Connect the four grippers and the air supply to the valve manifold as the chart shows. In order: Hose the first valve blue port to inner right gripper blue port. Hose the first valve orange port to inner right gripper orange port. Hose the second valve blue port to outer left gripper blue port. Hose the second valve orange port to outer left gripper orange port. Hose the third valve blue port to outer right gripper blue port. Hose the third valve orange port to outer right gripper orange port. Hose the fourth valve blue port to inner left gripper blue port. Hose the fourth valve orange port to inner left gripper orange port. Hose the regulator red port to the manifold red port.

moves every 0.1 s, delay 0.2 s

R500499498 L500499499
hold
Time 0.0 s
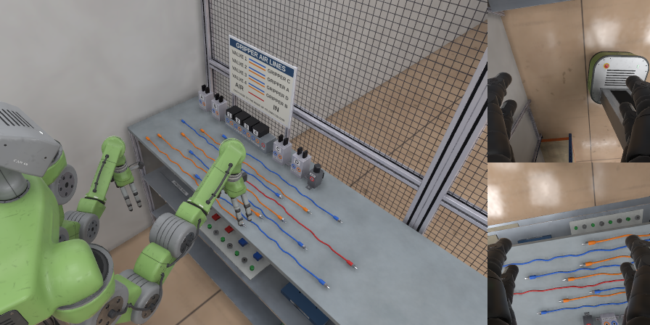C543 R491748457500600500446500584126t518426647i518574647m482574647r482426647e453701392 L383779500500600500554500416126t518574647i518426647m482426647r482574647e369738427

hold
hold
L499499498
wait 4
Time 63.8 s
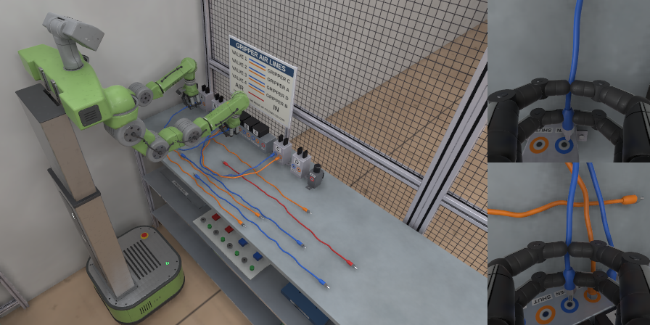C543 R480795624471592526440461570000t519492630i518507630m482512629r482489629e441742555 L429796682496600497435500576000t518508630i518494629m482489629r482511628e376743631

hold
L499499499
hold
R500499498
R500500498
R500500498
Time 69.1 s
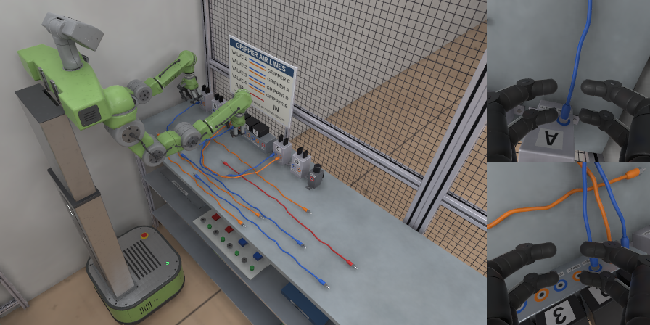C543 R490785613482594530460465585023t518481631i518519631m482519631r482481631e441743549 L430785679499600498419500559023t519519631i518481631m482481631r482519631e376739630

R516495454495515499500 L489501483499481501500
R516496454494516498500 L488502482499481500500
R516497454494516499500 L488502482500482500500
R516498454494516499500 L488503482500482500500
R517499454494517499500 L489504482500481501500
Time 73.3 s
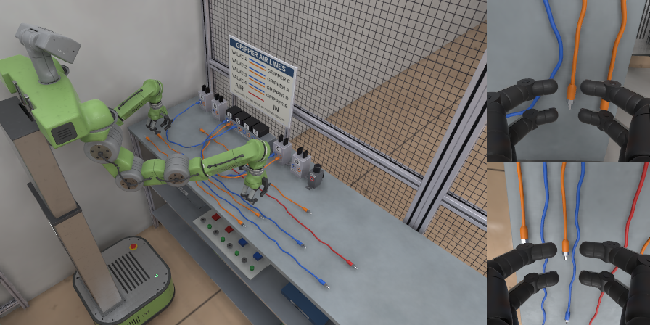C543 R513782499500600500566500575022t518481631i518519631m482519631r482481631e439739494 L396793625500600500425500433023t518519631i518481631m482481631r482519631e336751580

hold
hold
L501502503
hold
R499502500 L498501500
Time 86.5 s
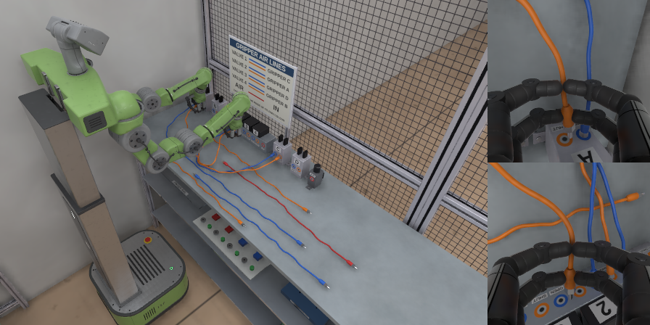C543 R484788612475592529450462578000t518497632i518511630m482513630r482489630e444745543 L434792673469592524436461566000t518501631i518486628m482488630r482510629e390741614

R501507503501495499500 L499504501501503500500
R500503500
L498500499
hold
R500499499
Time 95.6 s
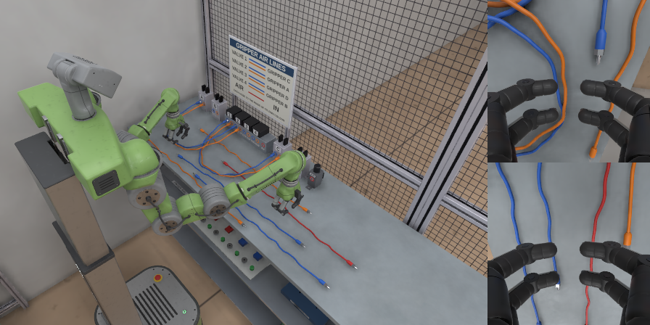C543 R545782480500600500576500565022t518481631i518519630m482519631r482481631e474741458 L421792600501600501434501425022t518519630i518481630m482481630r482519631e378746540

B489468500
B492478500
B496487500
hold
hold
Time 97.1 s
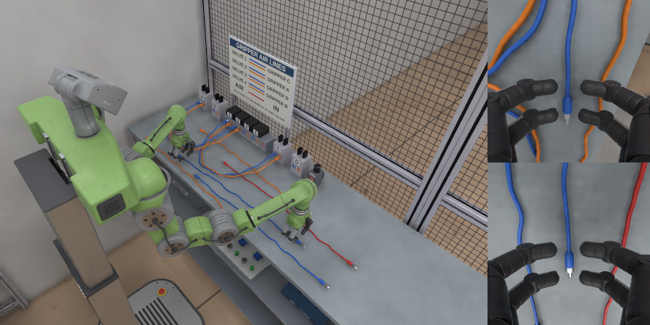C543 R552799461499600501573500569022t518481631i518519630m482519631r482481631e481750436 L428802582500600500434500424022t518519630i518481630m482481630r482519631e385750518

R499513499 L499508499
R498506500
L499501500
hold
hold
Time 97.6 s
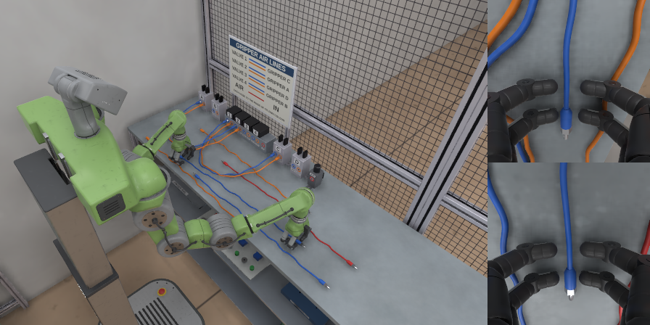C543 R552807461500600501573499569022t518481630i518519630m482519630r482481630e480756435 L428807581500600500434500424022t518519630i518481630m482481630r482519630e385753518

Ri500499501
Rm500499501r500500501 Li500501500m500501500r500499500
Rt500504500i500495500m500495500r500504500 Lt500496500i500504500m500505500r500495500
Ri500495500
Rt500504500i500495500m500495500r500505500 Lt500496500i500504500m500505500r500495500
Rt500503500i500495500m500496500r500504500 Lt500497500i500504500m500505500r500495500
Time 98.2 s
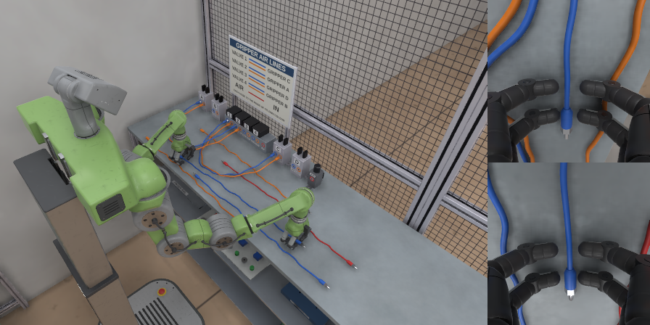C543 R552807461500600501573499569017t518483630i518517630m482516630r482483630e480756435 L428807582500600500434500424019t518517630i518483630m482484630r482516630e385753518

Ri500495501m500496501r500504501 Lt500497500i500504500m500505500r500495500
Rt500503500i500495500m500501500r500499500 Lt500496500i500504500m500499500r500501500
Rt500503500i500495500m500501500r500499500 Lt500496500i500504500
Rt500504500i500495500 Lt500496500i500504500
Rt500504500i500495500 Lt500496500i500504500
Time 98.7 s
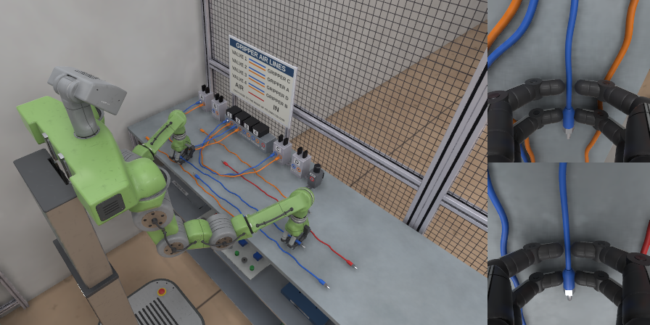C543 R552807461500600501573499569005t518488630i518509630m482513630r482486630e480756435 L428807582500600500434500424008t518513631i518489630m482486631r482514631e385753518

Rt500504500i500495500 Lt500496500i500505500
R499502499t500505497i500491495m500492496r500508496 Lt500496500i500505500
Rt500513490i500479484m500479487r500521487 Lt500501500i500505500
Rt500520484i500470473m500471477r500529478 Lt500495496i500509495m500509496r500491496
Rt500520484i500469473m500471477r500529477 Lt500486490i500520485m500521487r500479487
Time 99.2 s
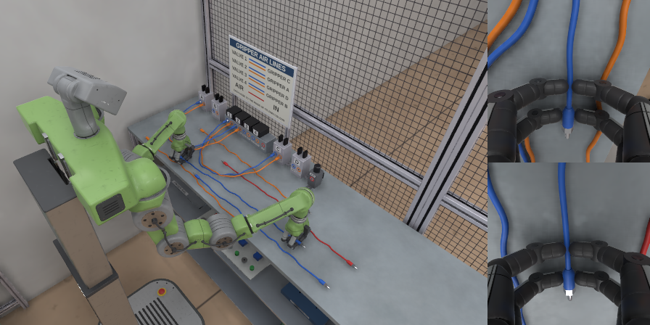C543 R552807461500600501573499569002t518490631i518508631m482512629r482487629e480756435 L428807582500600500434500425002t518510631i518492631m482485631r482515631e385753518

Lt500479483i500528474m500529477r500471477
Rm500472479 Lt500478483i500529473m500529476r500470476
R499492499499497501500 L500493499499502500500m500528477r500471477
R498480500498494502500 L500481498498506501500m500528478r500471478
R498467500497491502500t500520485 L501469498498510503500i500529474
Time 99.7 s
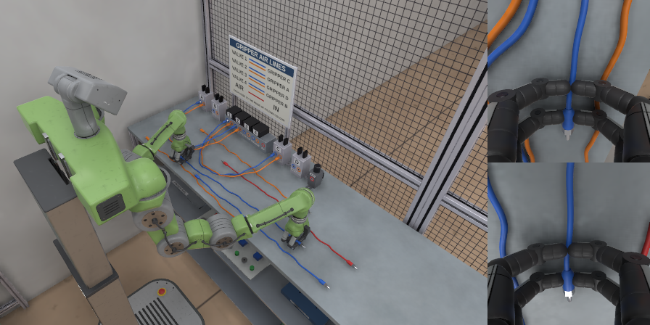C543 R552807461500600501572500569000t518492629i518507629m482510628r482488628e480756435 L428807581500600500434500425000t519509630i518494629m482489628r482511628e385753518

R497462499496487503500m500472478 L502463498498513504500m500529478
R495464498495485503500 L503466499497515505500
R493471498494484502500r500530478 L505474500497516506500
R492478498492483501500 L507483501498517507500t500479483
R492482498492483501500 L508487502498517507500
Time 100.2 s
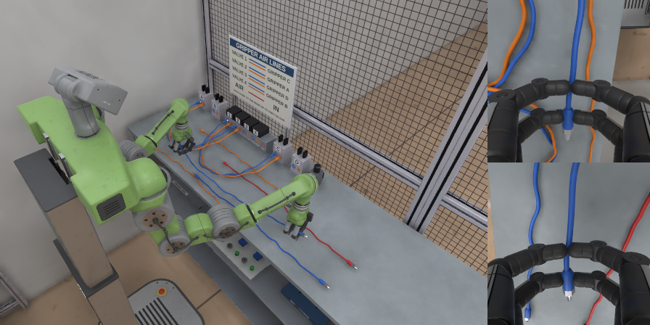C543 R550791461497600493556507583000t518492629i518507629m482510628r482487628e482746437 L429791581493600497420492441000t519509630i518494629m482489629r482511628e388744521

R491485498492484501500 L508490502499516507500
R490487498492484500500 L508492501500516506500
R490489497492484499500 L507494501500516506500
R490489497493485499500e488490502 L506494501501515506500e508500503
R492491498494488499500 L506495501501512505500
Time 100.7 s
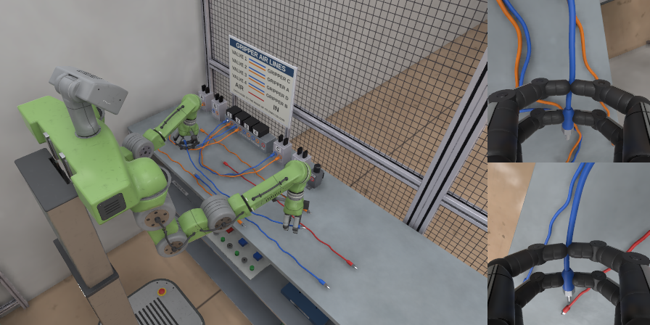C543 R546782460501598478528520594000t518492629i518506629m482510628r482488628e478737440 L433785582479598499407480468000t519509630i518494629m482489629r482511628e396738525

R494493498496491499500 L505496500501509504500
R496497499498495500500 L502498500501506502500
R498498499499498500500
hold
L499499499500500500500
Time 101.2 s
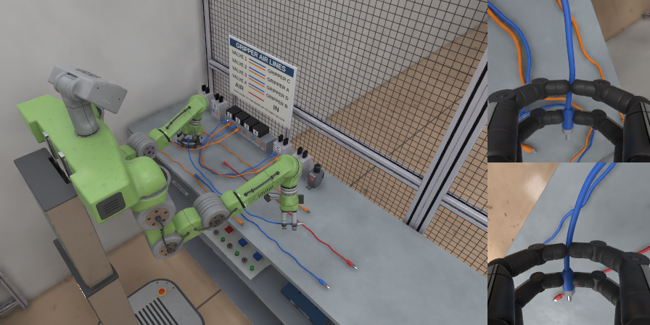C543 R544779459507596472512527595000t518492629i518506629m482510628r482488628e473735440 L436784583473596505405474485000t519509630i518494629m482489629r482511628e400738525

R499499500
hold
hold
hold
R499499499
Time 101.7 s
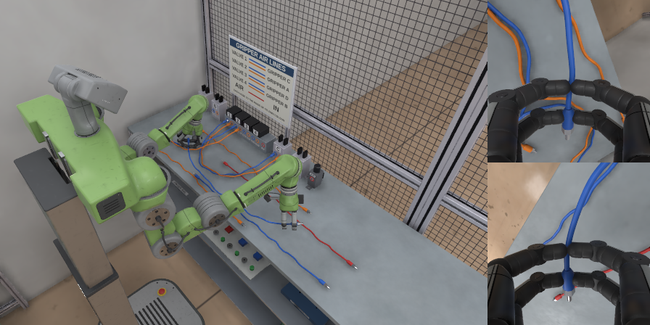C543 R544779459507596471512528595000t518492629i518507629m482510628r482488628e473735440 L436784583472596505405473485000t519509630i518494629m482489629r482511628e400738525

B501500500
B503500500
B504500500
L500500500 B506500500
B507500500
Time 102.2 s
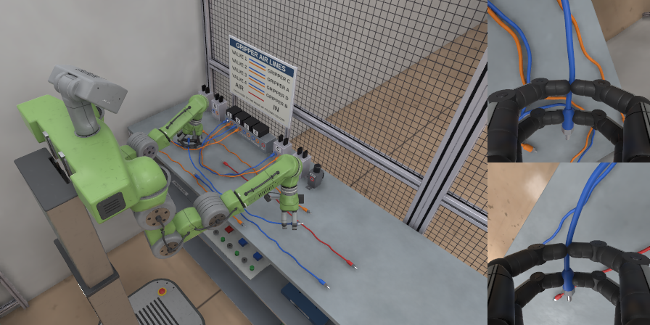C543 R544779459507596471512528595000t518492629i518507629m482510628r482488628e473735441 L436783583473596505405474485000t519509630i518494629m482489629r482511628e400738526

B508500500
B509501500
B510501500
B510500500
B510500500
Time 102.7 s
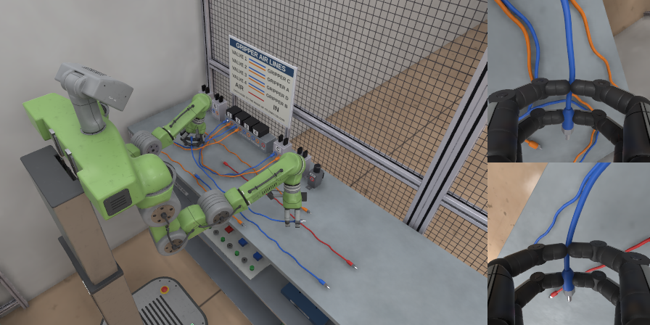C543 R547779462507596471512528595000t518492629i518507629m482510628r482488628e476735443 L440783586472596505405474485000t519509630i518494629m482489629r482511628e403738528

B510500500
B510500500
B510500500
B509500500
B508500500
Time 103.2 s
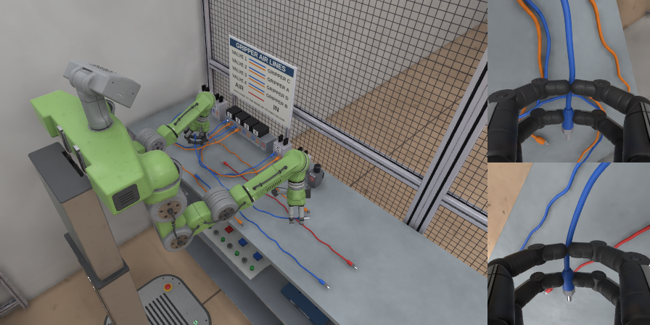C543 R551779466507596471512528595000t518492629i518507629m482510628r482488628e480735447 L444784590472596505405473485000t519509630i518494629m482489629r482511628e407738532

B506500500
B505501500
B504500500
hold
hold
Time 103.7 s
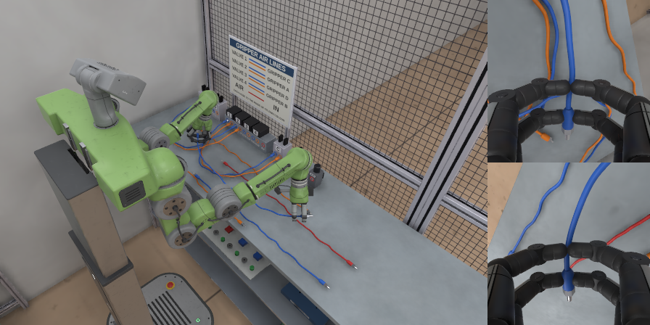C543 R554779468507596471512528595000t518492629i518507629m482510628r482488628e483735449 L446784592472596505405473485000t519509630i518494629m482489629r482511628e410738535

B501501500
B503501500
B505500500
B506500500
B507500500
